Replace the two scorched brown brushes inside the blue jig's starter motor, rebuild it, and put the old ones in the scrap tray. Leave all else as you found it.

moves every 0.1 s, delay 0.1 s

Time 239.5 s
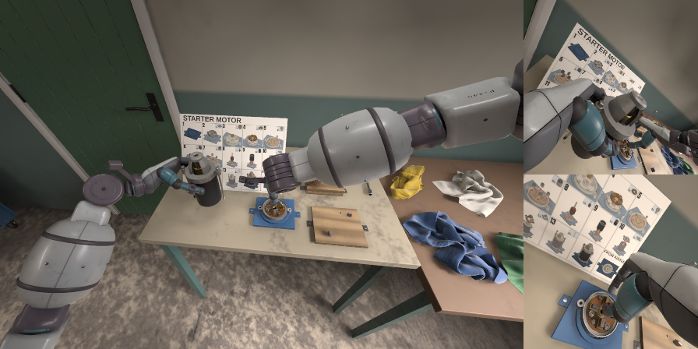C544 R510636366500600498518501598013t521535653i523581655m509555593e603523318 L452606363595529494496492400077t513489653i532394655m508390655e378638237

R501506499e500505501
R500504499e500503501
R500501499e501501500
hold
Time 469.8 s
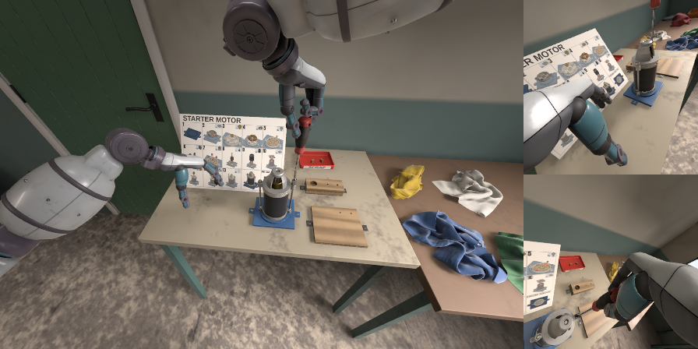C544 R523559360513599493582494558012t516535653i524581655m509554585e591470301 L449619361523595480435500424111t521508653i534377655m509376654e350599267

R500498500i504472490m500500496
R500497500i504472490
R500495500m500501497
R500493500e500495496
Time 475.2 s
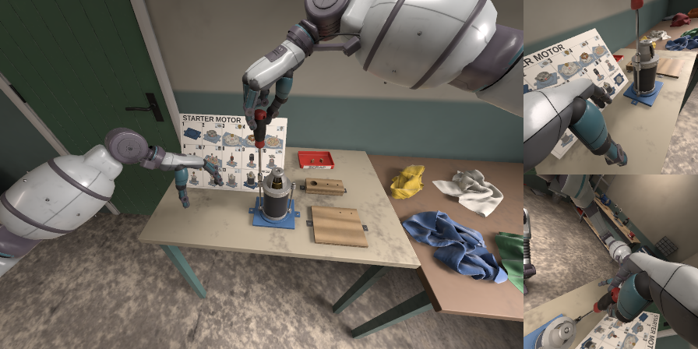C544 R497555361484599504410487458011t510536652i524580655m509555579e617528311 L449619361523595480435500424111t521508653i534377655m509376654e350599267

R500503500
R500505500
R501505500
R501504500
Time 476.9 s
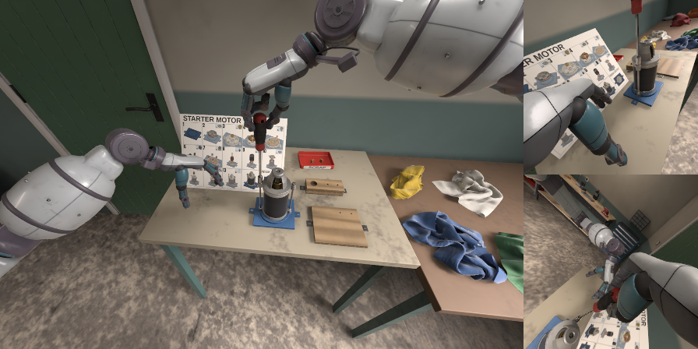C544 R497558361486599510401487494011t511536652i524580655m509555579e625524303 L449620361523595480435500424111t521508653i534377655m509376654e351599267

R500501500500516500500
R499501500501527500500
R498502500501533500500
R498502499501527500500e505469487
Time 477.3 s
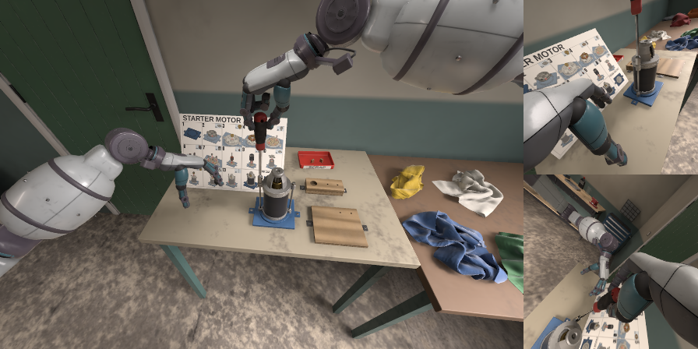C544 R497557361488599512402487514011t510536652i524580655m509555579e628518300 L449619361523595480435500424111t521508653i534377655m509376654e350599267

R499501500501514500500
hold
hold
R501501501500500500500t511529491
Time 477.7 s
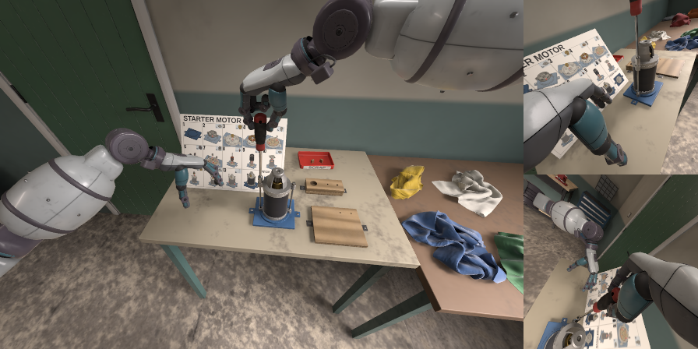C544 R497558361492599515408487537011t510537652i525580655m509555579e629511298 L449619361523595480435500424111t521508653i534377655m509376654e351599268

R500501500500507500500
R500501500500519500500
R498501500500528499500e494487501
R497501500501531499500e491502509
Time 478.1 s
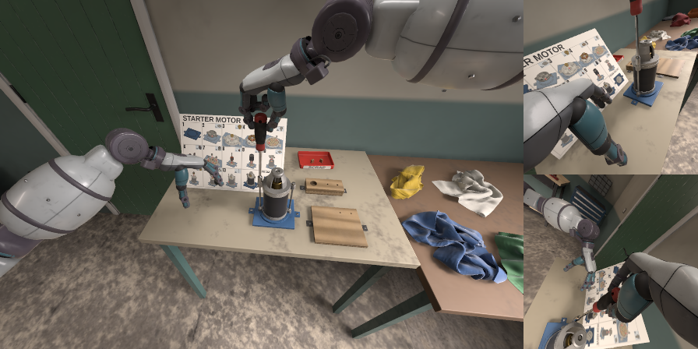C544 R497558361493599515413487547011t511536652i525580655m509555579e628508297 L449619361523595480434500424111t521508653i534377655m509376654e350599267

R498501501501524500500e492511511
R499500502501513500500
hold
hold
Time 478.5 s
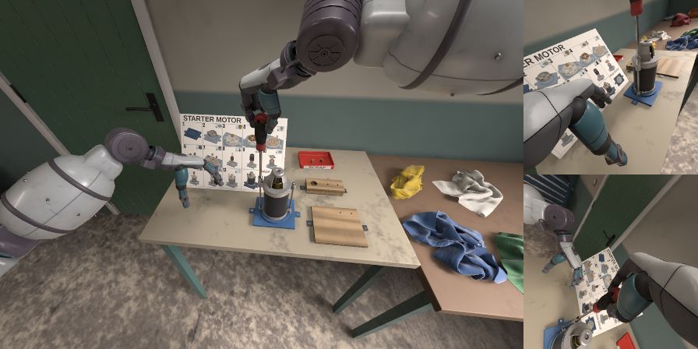C544 R496558361498599517432487572011t511536652i525580655m509555579e626509299 L449619361523595480435500424111t521508653i534377655m509376654e351599267

R500500500501503500500e500505502
R499501500500518500500e490510512
R498501501500535500500
R497500502501537500500
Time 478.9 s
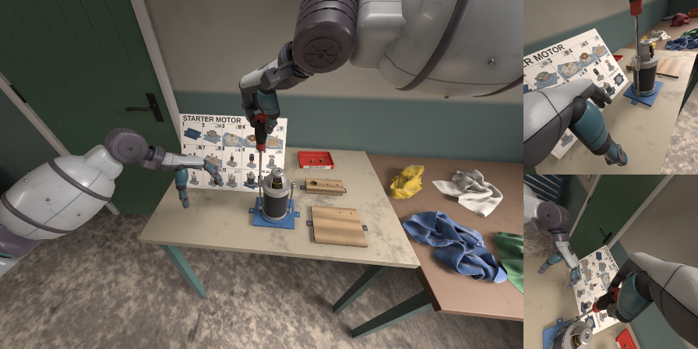C544 R496558361501599516445487582011t511536652i525580655m509555579e621510304 L449619361523595480435500424111t521508653i534377655m509376654e350599268

R497500501501522499500
R499500500501508499500
hold
hold
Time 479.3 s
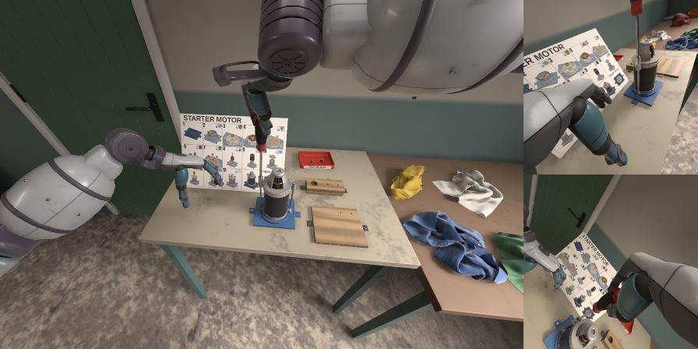C544 R496558362506599515469487594011t511536652i525580655m509555579e617508307 L449619361523595480434500424111t521508653i534377655m509376654e351599267

R499500501500523500500e473487513
R497500502500544500500
R494500502501537499500
R496500501501517498500
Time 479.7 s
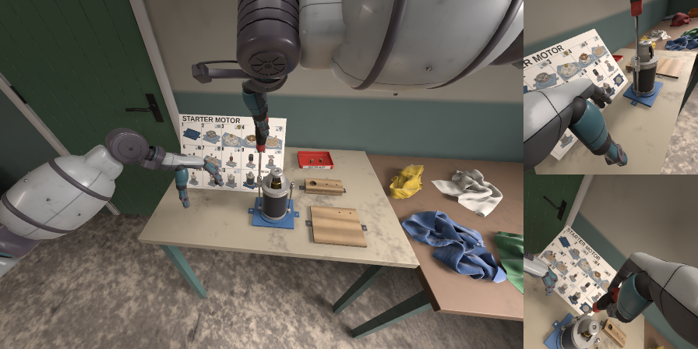C544 R496559362509599512498488599011t511536652i525580655m509555579e606504312 L449619361523595480434500424111t521508653i534377655m509376654e350599268

hold
hold
hold
R499500501501500500500
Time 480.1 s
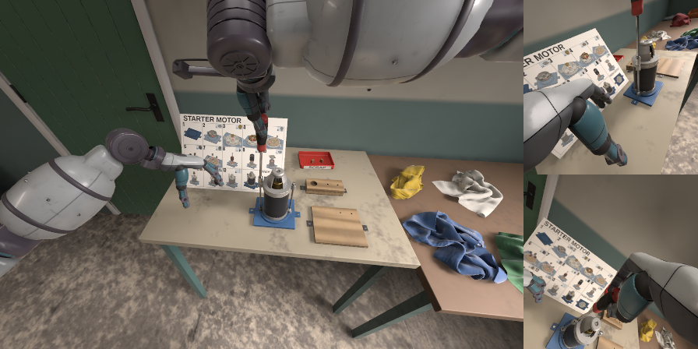C544 R496559362512599511512487598011t511536652i525580655m509555579e601503314 L449619361523595480434500424111t521508653i534377655m509376654e350599268

hold
R498500501501510500500e486493504
R500500501501532500500
R499500502501542499500e449482515
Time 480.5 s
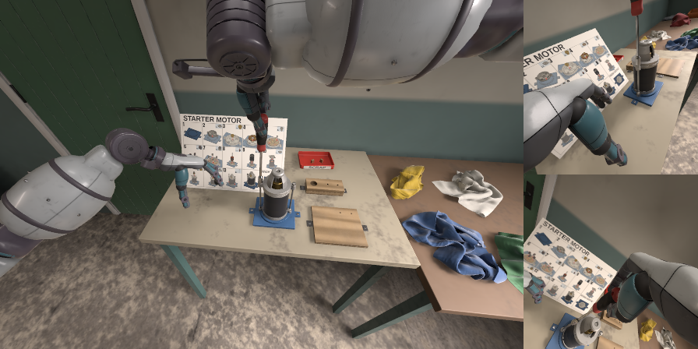C544 R496559362512599511516487598011t511537652i525580655m509555579e600502314 L449619361523595480435500424111t521508653i534377655m509376654e350599268

R497500502501529499500
hold
hold
hold
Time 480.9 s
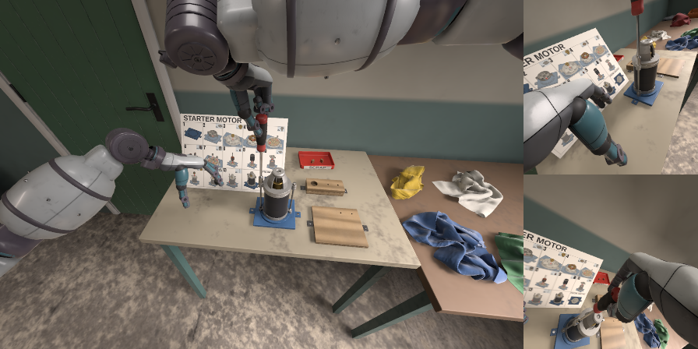C544 R496559362516599505552487584011t511537652i525580655m509555579e587498318 L449620361524595480434500424111t521508653i534377655m509376654e351599267

hold
hold
R499500501
R500500501
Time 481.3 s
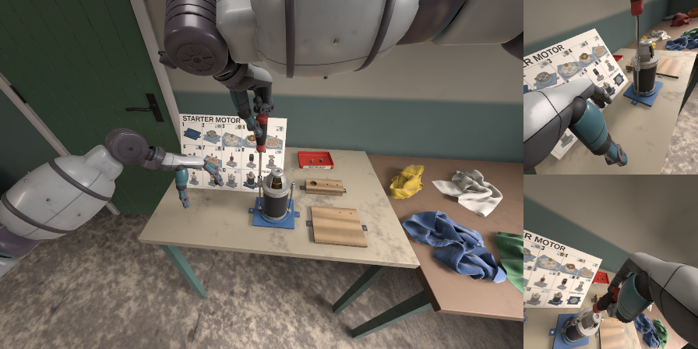C544 R496559362516599506552487584011t511537652i525580655m509555579e586498319 L449619361523595480434500424111t521508653i534377655m509376654e350599267

hold
hold
hold
R499501501500524499500e467465495
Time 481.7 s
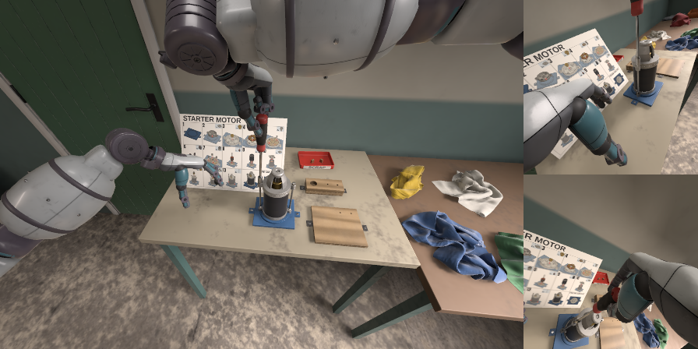C544 R496559363516599506552487584011t511537652i525580655m509555579e586498319 L449619361523595480435500424111t521508653i534377655m509376654e350599268

R500500503500544499500e438438488
R497499502501537499500e447451489
R497499502502516499500
hold
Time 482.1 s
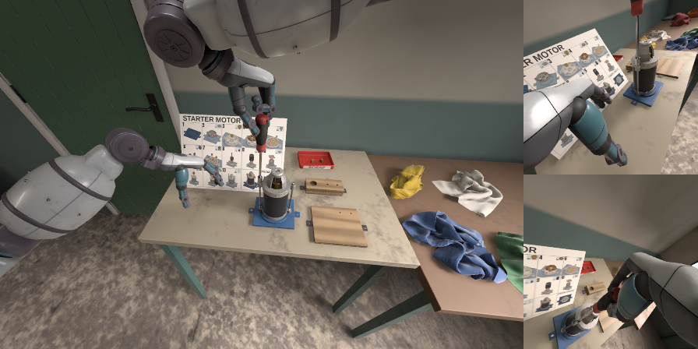C544 R496559363517599498581487557011t511537652i525580655m509555579e571482316 L449619361523595480434500424111t521508653i534377655m509376654e351599268

hold
R503500501500525500500t512529491e474488497
R500500501500545500500e461492501
R496500502501537499500
